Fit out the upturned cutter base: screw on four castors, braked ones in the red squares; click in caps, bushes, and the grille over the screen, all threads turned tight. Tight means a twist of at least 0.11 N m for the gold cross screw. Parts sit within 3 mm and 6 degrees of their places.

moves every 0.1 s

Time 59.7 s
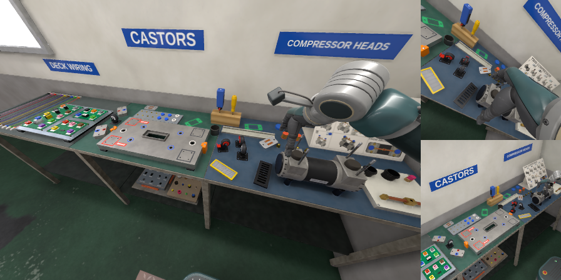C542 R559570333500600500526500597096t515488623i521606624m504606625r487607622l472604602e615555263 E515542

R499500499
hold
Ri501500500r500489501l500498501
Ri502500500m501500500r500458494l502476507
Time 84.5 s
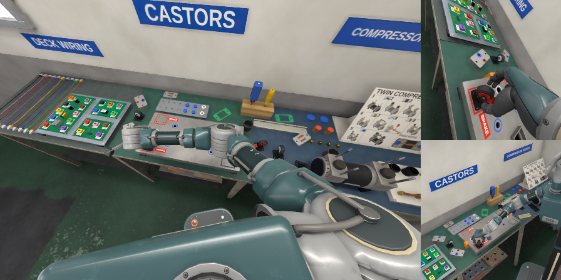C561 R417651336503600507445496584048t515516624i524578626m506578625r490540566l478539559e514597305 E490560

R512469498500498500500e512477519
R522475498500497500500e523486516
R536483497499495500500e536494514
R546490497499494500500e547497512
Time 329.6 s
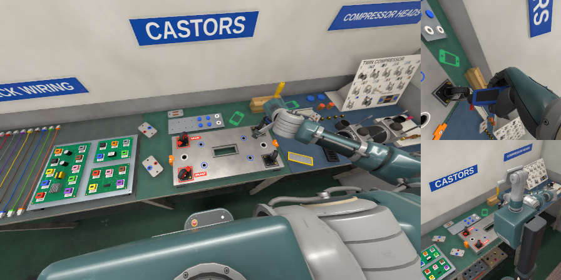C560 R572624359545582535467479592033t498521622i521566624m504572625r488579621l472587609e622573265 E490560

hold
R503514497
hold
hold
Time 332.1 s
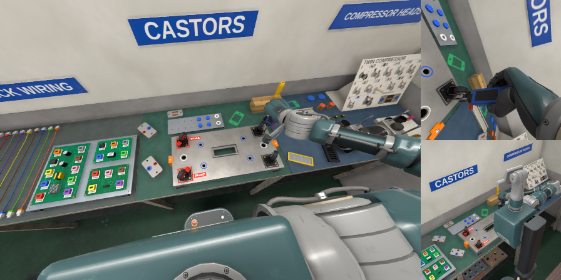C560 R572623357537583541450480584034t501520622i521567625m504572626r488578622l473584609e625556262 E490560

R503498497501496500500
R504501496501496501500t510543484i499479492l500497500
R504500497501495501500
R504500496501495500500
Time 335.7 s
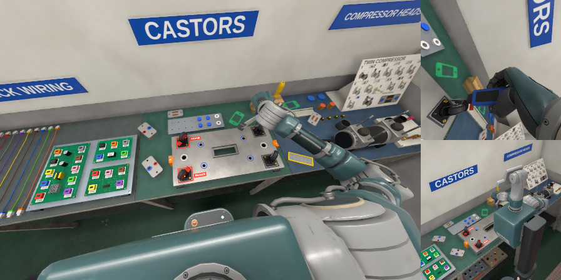C560 R559621366545582536467478592033t497520622i522565624m504571625r489578621l474583609e610595270 E490560

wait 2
R501500498499500499500
R501501499
R501504499499500499500
R502506499499500499500
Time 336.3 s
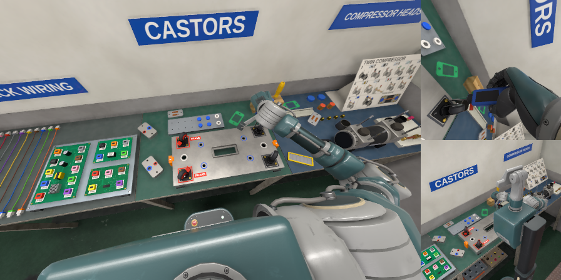C560 R559622366546582535467479592033t497520622i522565624m504571625r489578621l474583609e609595270 E490560

R502507498
R501507498
R501509498
R502512498
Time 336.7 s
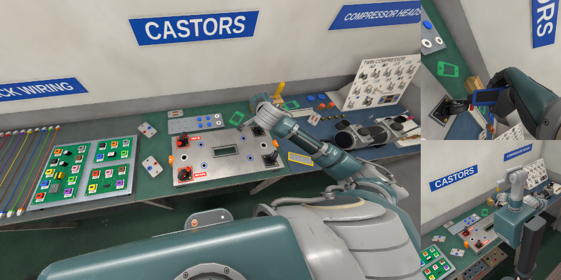C560 R559623366547581535467479592033t496520621i522564623m504571625r489578621l474583609e609596271 E490560

R503512498
R503512498i499485496m501487496r501495499l500494501
hold
hold
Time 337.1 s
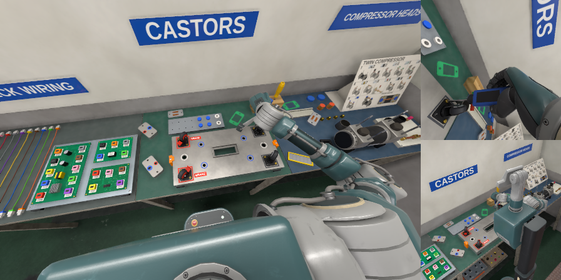C560 R559624367547580536466478592032t494521621i522564624m505571625r489578621l474585609e609597271 E490560

R504512497
R504512497
hold
R503512497t523544485m499487496r498495500l499495501
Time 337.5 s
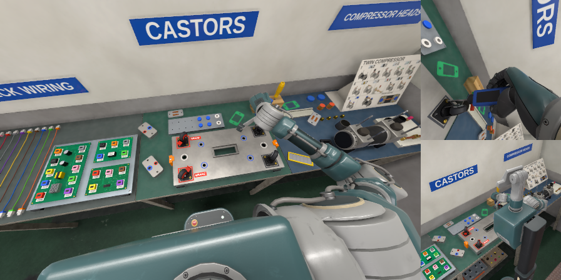C560 R559624367547581536466478592032t494521621i522564624m505571625r489579621l474585609e609597271 E490560

R503512497
R503513497
hold
hold
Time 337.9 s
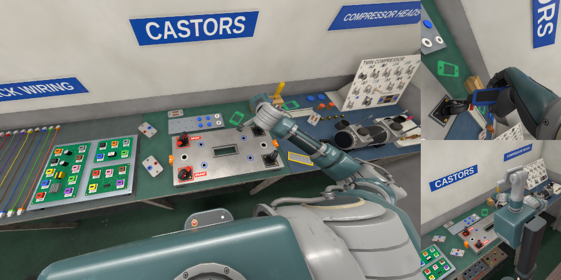C560 R559624367547581536466479592033t497520622i522565624m504572625r488578622l473584609e609597271 E490560

R503514498
hold
hold
hold
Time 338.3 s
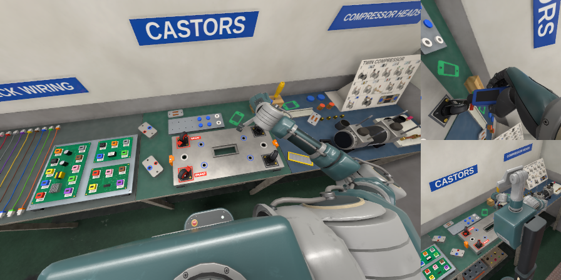C560 R559624367547581535466479592033t497520622i522565624m504572625r488578622l473584609e609597271 E490560

R503514498
hold
hold
hold
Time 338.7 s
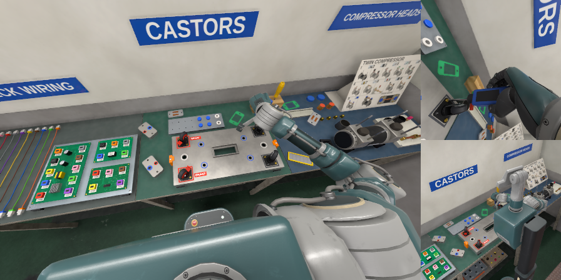C560 R559624367547581535466479592033t498520622i522565624m504572625r488578622l473584609e609597271 E490560

hold
hold
hold
R503509497
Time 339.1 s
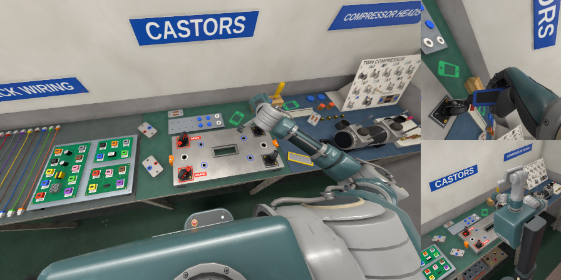C560 R559625367547580537464479591032t495520621i522563624m504571624r488579621l474585609e609596271 E490560

R503506497498501502500
R503502497498499502500
R503498496499498501500
R503497496500497501500
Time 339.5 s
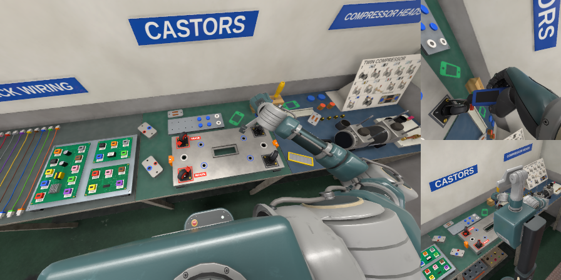C560 R559624366545581537461480590033t497519622i522563624m504571625r488578621l474584609e611594269 E490560

R503496496500496501500
R503496496500496501500
R502496497501496500500t518545484i498484494r500494499l498497501
R502496497501497500500
